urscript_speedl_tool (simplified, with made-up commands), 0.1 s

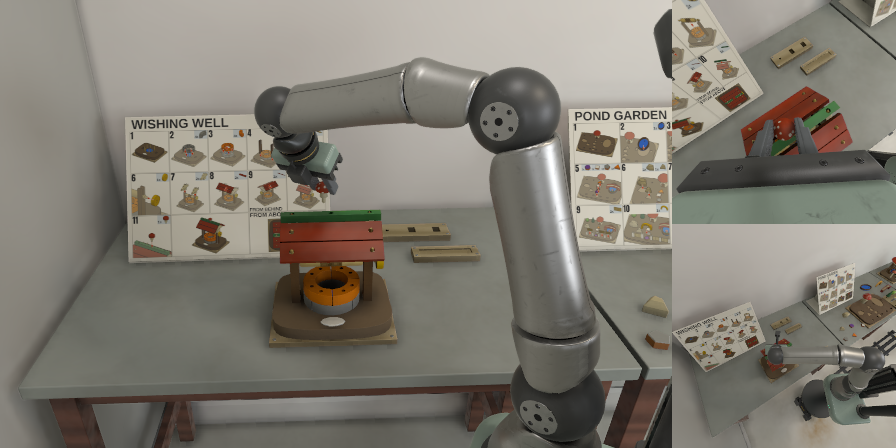R -27 418 915, 28 80 53, 88 0 -47, 29. Camera 1611, 0 48 88, 100 1 0

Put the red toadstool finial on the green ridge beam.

speedl(in_tool([-0.017, 0.052, 0.010, 0.00, 0.00, 0.00]), a=5)
rq_move(214)
